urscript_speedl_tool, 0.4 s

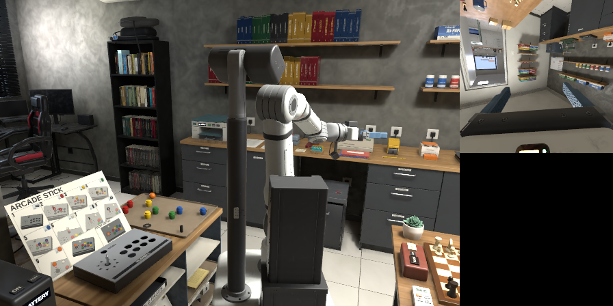R 536 266 1223, 99 7 14, -15 14 98, 110. Base. Camera 1533, 0 27 96, 100 0 0

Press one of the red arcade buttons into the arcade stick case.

speedl(in_tool([0.000, 0.001, 0.000, 0.00, 0.00, 0.00]), a=5)
rq_move(0)
set_base([0.216, 0.000, 0.000])
